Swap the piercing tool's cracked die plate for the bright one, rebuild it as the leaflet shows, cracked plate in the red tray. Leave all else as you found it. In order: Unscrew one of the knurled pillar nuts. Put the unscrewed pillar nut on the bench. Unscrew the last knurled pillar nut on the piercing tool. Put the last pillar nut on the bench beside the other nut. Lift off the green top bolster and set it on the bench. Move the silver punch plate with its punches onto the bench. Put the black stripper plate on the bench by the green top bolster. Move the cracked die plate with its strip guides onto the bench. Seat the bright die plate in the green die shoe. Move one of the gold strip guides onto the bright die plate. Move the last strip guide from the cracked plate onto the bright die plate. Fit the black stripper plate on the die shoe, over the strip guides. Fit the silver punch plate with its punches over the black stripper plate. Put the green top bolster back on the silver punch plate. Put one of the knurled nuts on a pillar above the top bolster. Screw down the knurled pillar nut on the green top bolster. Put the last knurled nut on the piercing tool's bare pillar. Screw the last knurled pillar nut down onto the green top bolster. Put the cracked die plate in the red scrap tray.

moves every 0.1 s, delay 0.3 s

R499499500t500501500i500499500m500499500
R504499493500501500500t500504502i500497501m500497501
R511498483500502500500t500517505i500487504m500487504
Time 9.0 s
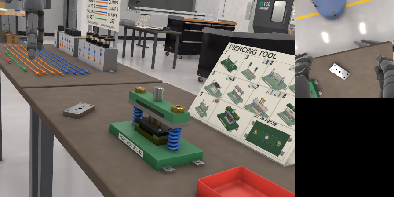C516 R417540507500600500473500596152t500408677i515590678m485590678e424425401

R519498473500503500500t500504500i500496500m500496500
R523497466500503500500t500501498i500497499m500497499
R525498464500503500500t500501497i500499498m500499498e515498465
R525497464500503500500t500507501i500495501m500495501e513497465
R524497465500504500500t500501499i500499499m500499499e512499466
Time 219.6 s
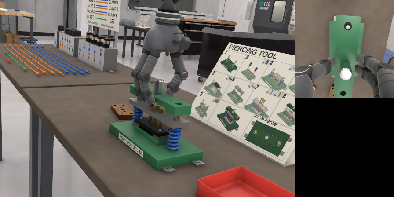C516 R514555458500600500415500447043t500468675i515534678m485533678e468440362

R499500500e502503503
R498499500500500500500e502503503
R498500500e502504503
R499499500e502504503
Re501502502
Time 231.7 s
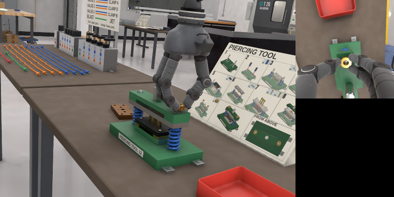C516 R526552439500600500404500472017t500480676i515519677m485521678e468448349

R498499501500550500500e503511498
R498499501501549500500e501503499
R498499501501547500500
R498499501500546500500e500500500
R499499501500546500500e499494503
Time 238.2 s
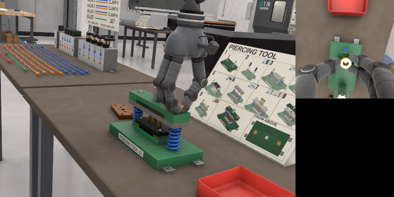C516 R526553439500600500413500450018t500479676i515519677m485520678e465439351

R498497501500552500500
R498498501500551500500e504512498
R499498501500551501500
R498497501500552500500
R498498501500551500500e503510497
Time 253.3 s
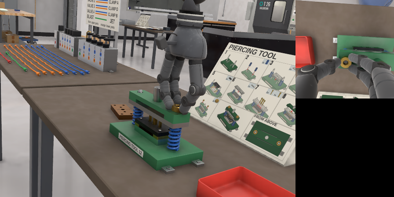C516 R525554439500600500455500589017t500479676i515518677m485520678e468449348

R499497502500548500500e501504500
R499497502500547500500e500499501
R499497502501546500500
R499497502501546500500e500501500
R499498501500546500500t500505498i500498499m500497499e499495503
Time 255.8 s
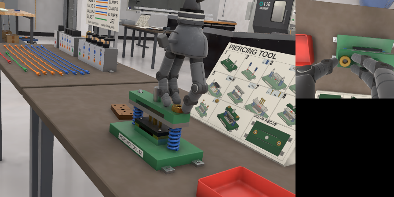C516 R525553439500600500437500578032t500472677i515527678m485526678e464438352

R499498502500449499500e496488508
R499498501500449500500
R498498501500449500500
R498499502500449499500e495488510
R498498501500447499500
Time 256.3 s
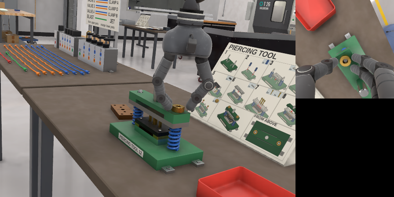C516 R526553439500600500400500497032t500472677i515527678m485526678e462430356

R497497502500447499500
R497498501501449500500e495488510
R498499500500450500500e497491508
R498498500500451499500e500498504
R498498500500451499500e502503500
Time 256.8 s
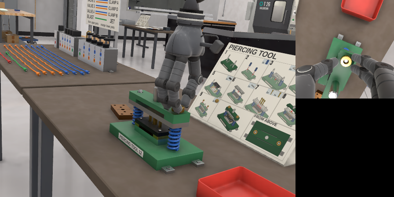C516 R525553440500600500444500417032t500472677i515526678m485526678e459423361

R497499500500452500500e502504500
R497499500500452500500e502503501
R497500500500451500500t500504500i500495500m500497501e502503501
R498500500500451500500t500505500i500494500m500496501e503504500
R498500500500452500500t500505500m500496500e503505500
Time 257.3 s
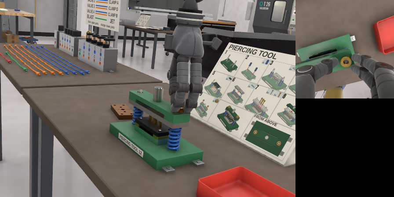C516 R525553440500600500529500404032t500472677i515526678m485526678e457420363

R498499500500466500500t500502500i500499500m500498500
R498499500500485500500t500503499i500497499m500497499
Rt500506498i500495498m500494498
Rt500508497i500492498m500493498
Rt500505498i500495498m500495498
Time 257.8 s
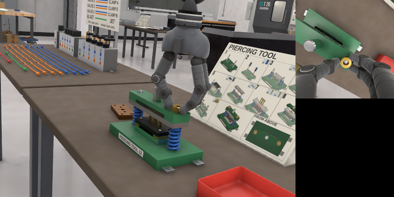C516 R525553439500600500589500455022t500477677i515521678m485522678e457420363

R499498502500515499500t500505498e508515492
R499498502500535500500
R499498501500548500500t500506498i500495498m500493498
R499498501500552500500i500494498m500492498
R499498501500552500500t500508497i500493498m500491497
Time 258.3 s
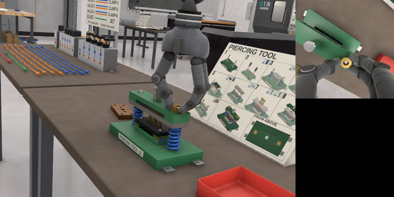C516 R525554440500600500584500446018t500480675i515519677m485522678e458421361

R499498501500553500500e508517494
R499498501500553500500
R499498501500552500500i500494498m500492498
R499498500500551501500e507515496
R499498500500552501500
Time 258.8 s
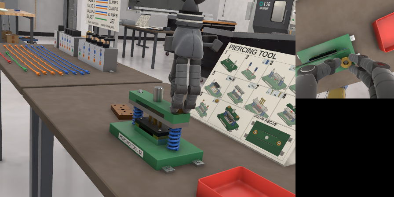C516 R525554440500600500506500400017t500480675i515519677m485520677e462431356

R499498501500552500500
R498498500500552500500e506515497
R498498500500553500500
R498498501500553501500
R498497501500552501500e505513499
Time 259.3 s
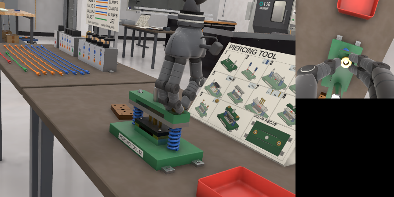C516 R526554439500600500424501435017t500480675i515519677m485520678e464438352

R498498501500551501500
R498497501500550500500
R498497501500550500500e505512499
R498498501500550501500
R498498501500550501500
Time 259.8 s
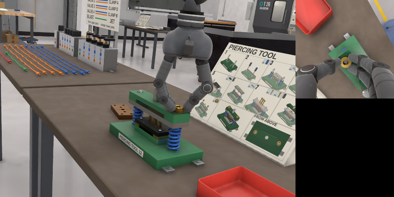C516 R526554439500600500403500523017t500480675i515518677m485519678e466444349

R498498501500550500500e504511499
R498498501500550500500
R498497501500550500500e503509500
R499498501500550501500
R499498501500550501500
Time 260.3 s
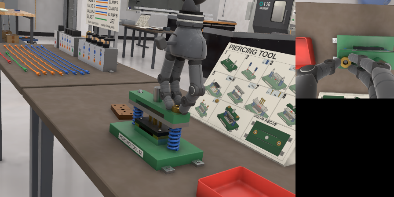C516 R525554439500600500450500587017t500479675i515518677m485519678e468449348

R499498501500548500500e503509499
R498499501500547500500e501502500
R499500501500546500500t500505499i500500501m500497499e501501502
R499502501500547500500t500501501i500503502m500500499e501504501
R498502502500547500500e499497502
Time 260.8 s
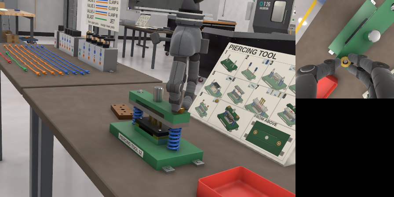C516 R525553439500600500543500590014t500480675i515516676m485518677e469453347

R498501502500547500500e500498502
R499501502500548500500e501503500
R500502501500534500500t500503499i500501500m500498500
R499501500500515500500i500499500
Ri500497499
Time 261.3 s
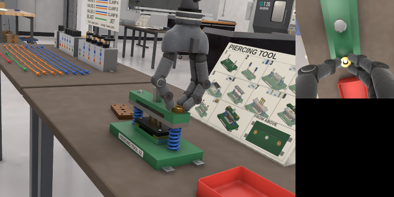C516 R524553439500600500596500528015t500480676i515517677m485519676e468451348

hold
R498498501500500500500
Ri500498499
Rm500498500
hold
R498498500
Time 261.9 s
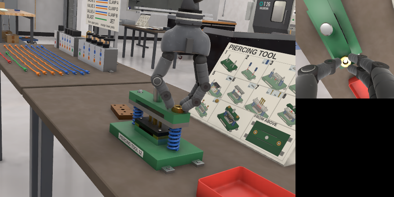C516 R524553439500600500600500505015t500480676i515517678m485518677e469452347

hold
Rm500497499
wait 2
Rt500501500i500499500m500498500
Rt500501500i500499500m500501500
Rt500499500i500501500m500502500
Rt500497500i500503500m500503500
Rt500495500i500505500m500504500
Rt500492500i500509500m500508500
hold
Ri500506501m500505501
Rt500498501
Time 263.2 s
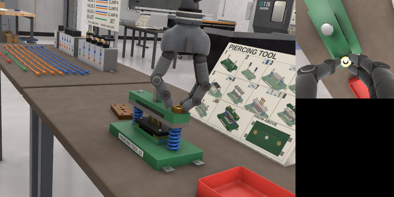C516 R524553439500600500600500506019t500478676i515519677m485520677e468452347

hold
R499495502500495500500e499494504
R500487505500484499500t500499500e495478509
R502481512500475499500e492465519
R504482521500471500500e495469528
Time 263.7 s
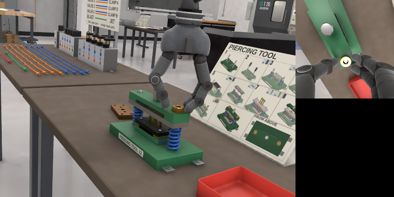C516 R524553439500600500600500506033t500472677i515527678m485527678e469452347

R507489530500467500500e501482536
R509499538500461500500e505491542
R508506544500456499500e506495547
R506509546500454499500e506498548
R503509546501453499500m500501500e504498548
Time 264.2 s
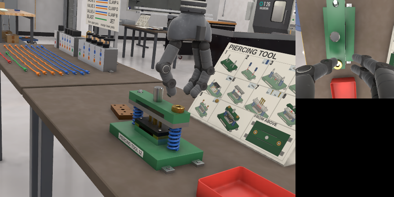C516 R528546449500600500585500553034t500471677i515527678m485527678e466438358

R501509545501453499500e502497548
R499509546501452499500e501498549
R498510546501453499500e499499548
R496511544501454499500e501507544
R493510544501453499500e502512541
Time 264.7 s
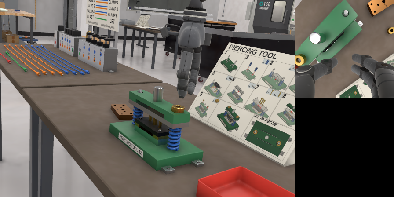C516 R532552472499600500517500599034t500471677i515527678m485528678e469435383

R491510544501453499500e503516539
R489509545501453499500e501514540
R487510544500453499500i500501500e500516539
R485509544501453499500e500518537
R483512543501453499500e500520535
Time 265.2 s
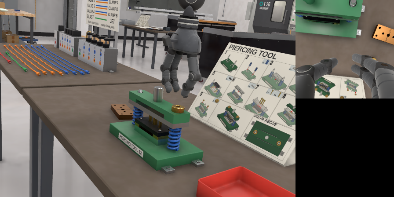C516 R530558496499600500437500578034t500471677i515527678m485528678e469437406

R481513543501453499500e497517537
R481517539500454499500e497518535
R482522533500455499500e498521530
R486526525501459499500e502524522
R491527514501466500500
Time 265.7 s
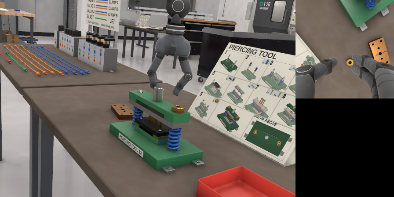C516 R523565518500600500400500504035t500471677i515528678m485528678e469444425

R496520506501476500500
R497510502
R498501501500497499500
hold
hold
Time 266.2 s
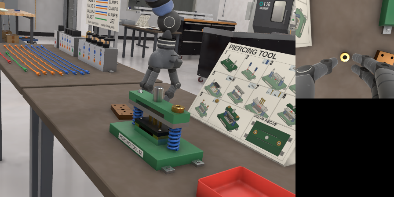C516 R519577528500600500415500447035t500471677i515528678m485528678e469451435

hold
hold
R498499499
hold
hold
hold
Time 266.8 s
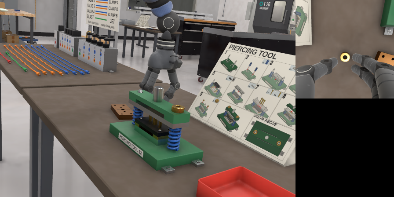C516 R519577528500600500416500446035t500471677i515528678m485528678e469451435

R501508501
R502517501e506523503
R502520501e509530500
R501516500
R499508500
hold
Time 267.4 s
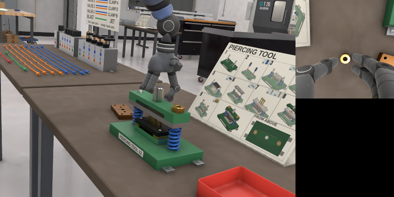C516 R519581528500600500416500446035t500471677i515528678m485528678e470455435

Rt500499500
Rt500504500i500496500m500496500
Rt500505500i500495500m500495500
R499500500501500500500
Rt500505500i500495500m500495500
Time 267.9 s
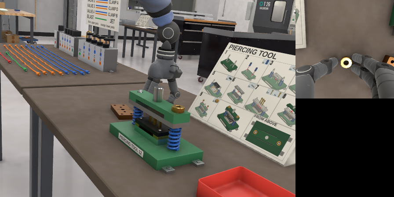C516 R520585528500600500416500447035t500471676i515528678m485528678e471460435

Rt500505500i500495500m500495500
Rm500495500
R498500501t500502499i500498499m500498499
Rt500505498i500497499m500496498
Rt500508497i500495498m500494498
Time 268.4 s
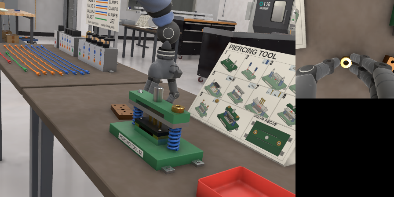C516 R520585527500600500415500447023t500477676i515522678m485522678e472460434

hold
hold
Rt500507498m500494498
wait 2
R498488499500493500500
R497475497500483500500
R495461490500470500500
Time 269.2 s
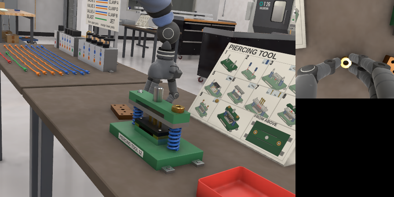C516 R520585528500600501416501447018t500479676i515519677m485520678e472460434

R491456480500459500500
R488456468500453500500
R485461459500451500500e487451469
R484466454500450500500
R483468453499449500500
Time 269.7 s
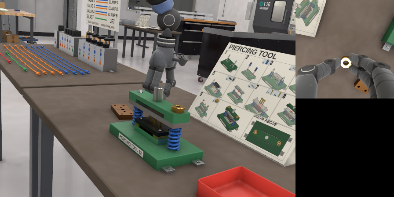C516 R518573523500600501443501418018t500480676i515519677m485520678e469447429

R483470453499449500500
R483470453500449500500
R483471453500451501500
R484474455499454501500
R487483462499461500500e489482471
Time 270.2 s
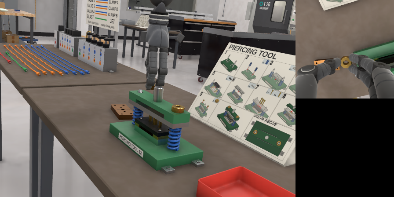C516 R511557503501600500520500402018t500480676i515519677m485520678e460421410

R490494472499469500500e503501470
R494508481499475501500e516519475
R496517490499479501500e521527483
R498513497499487500500e515520492
R498504500
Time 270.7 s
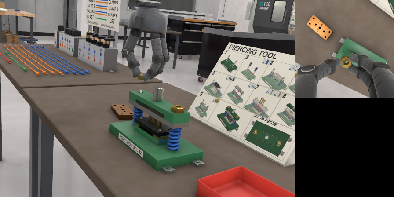C516 R502545480501600501587500451018t500480676i515519677m485520678e452407391

hold
R496497501500500500500
R498498501500499500500
R499500501500493500500e506509498
R499501501500488500500e509514495
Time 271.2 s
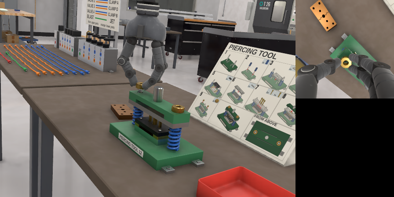C516 R501550477500600500595500469018t500480676i515519677m485520678e457414386

R498502500500490500500
R498501501500495500500
R498501501500498500500
R498500501500503500500e500499504
R498500501500521500500e503503501
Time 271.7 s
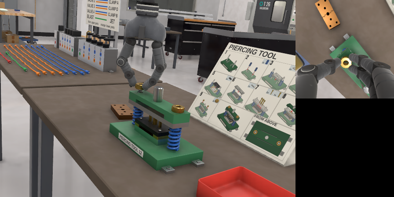C516 R501551477500600500598500481018t500480676i515519677m485520678e459417384

R498499501500540500500i500495499m500492498
R499499501500550500500
R499500500500553500500
R499499501499553500500e510518495
R499499501499553500500
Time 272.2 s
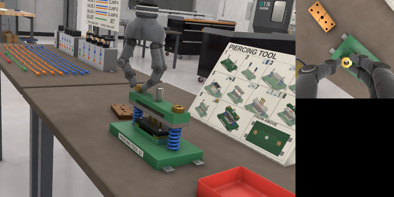C516 R501552477500600500590500456017t500481675i515520678m485522678e460418384

R498499501499553500500e509516496
R498499500500553500500
R498499500500554501500
R498499500500553501500e509517495
R498500500500553501500
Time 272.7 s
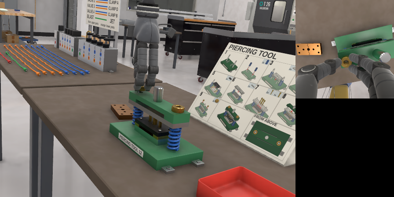C516 R502552477500600500518500402017t500481676i515520678m485520678e464426380

R498499500499552500500
R498499500499551500500e507516498
R498499500499551501500
R497499500500551501500e507515497
R497500500500551501500
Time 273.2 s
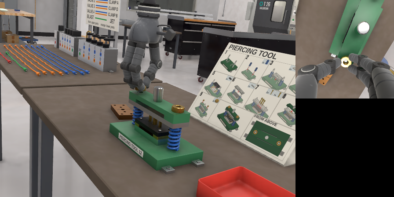C516 R502552477500600501430501428016t500480676i515519678m485519678e468434377

R498499500500551500500e506514497
R498500500500551500500
R497500500500550501500e505513498
R498499500500551501500
R498499500500551501500m500496499
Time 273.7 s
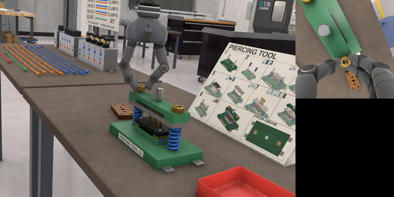C516 R502552477500600500401500511016t500479676i515518677m485518677e471440374

R497500500500551501500e505514498
R497500500500550501500
R497499501500551500500
R497500501500550500500e503507500
R497500501500549501500e501502501
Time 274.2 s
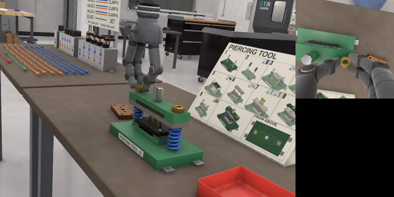C516 R502552476500600500447500585016t500479676i515518677m485518678e473446373

R497499501500547501500i500498499m500497499
R498500501500547501500t500503499i500499499m500498499e499498501
R498500501500547500500t500499500i500501500m500501500e498494502
R497499501500539500500t500498500i500502500m500502500
R498500501500517500500t500497500i500503500m500503500e504511498
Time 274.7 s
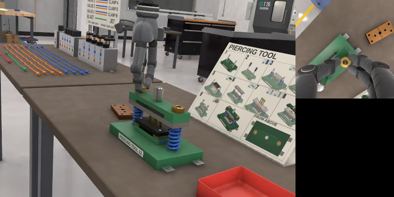C516 R501552476500600500531500595016t500479676i515518677m485518678e474449372

R499500500500493500500t500496500i500505500m500503500
R499500500500471500500t500494500i500507501m500506500
R499498500500457500500m500506500
R499498500500451499500t500498500m500504500e498494501
R499498500500450499500
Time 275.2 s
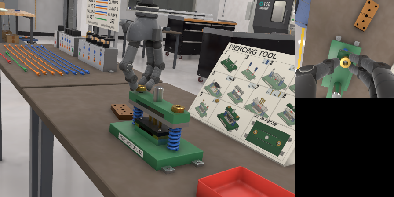C516 R501552477500600500569500572023t500476676i515521677m485521678e473448373

R499499500500451500500e497491503
R500499501500451500500
R500498501500451499500
R499499501500451499500e496491504
R499499501500450500500
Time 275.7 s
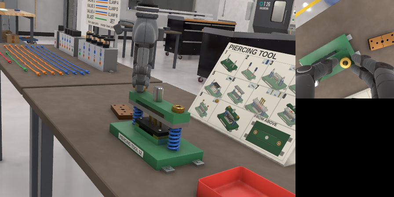C516 R501553476500600500492500600032t500472676i515526678m485527678e472444373

R499498502500450500500e496489505
R499498501500449499500
R499498501500449499500
R498499501500448500500e495490505
R498499502500448500500
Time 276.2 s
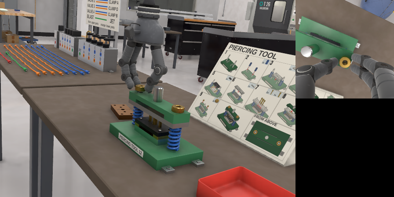C516 R502553477500600500417500556032t500472676i515526678m485527678e470439375

R498499502500448499500e494488506
R498498501501449499500
R497498501501448500500e494488505
R497498501500448500500
R498499501500448499500
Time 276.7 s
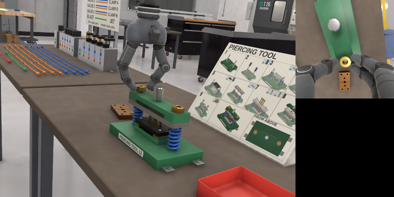C516 R502553477500600500406500467032t500472676i515526678m485527678e467432378

R498499501500448499500e493487507
R498498501500449499500
R497498501500449500500
R497498500501449500500e492487508
R498499500501449500500
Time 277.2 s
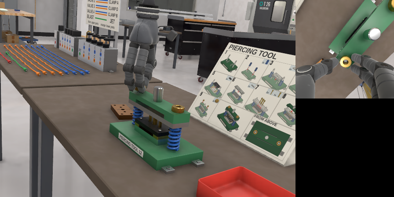C516 R502553477500600500471500404032t500472676i515526678m485527678e463424381

R498498500500449499500
R497499500500449499500
R498499499500448500500t500504500i500495500m500496500e491487510
R498499499500448500500
R498499500500455500500t500504500i500495500m500496500
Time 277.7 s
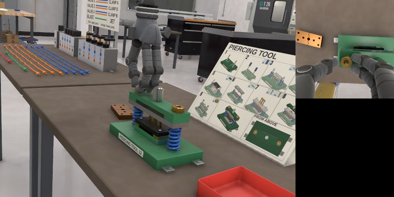C516 R501553477500600500559500419032t500472676i515526678m485527678e458416386

R498499500501473500500t500504500i500499500m500496500
Rt500499500m500499500
Rt500502499i500497499m500498499
Rt500504498i500494498m500496498
Rt500507498i500492498m500494498
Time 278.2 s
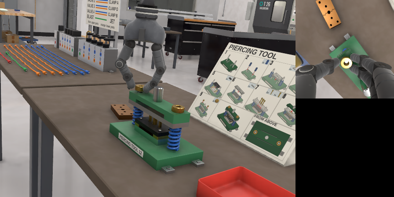C516 R501553477500600500599500486024t500477676i515523678m485523678e454410391

R498499501500505500500t500507498
R498498502500523500500m500494498e518525487
R499498502499541500500t500506498i500492497m500493498e524533481
R500499500500550500500
R499498501499553500500
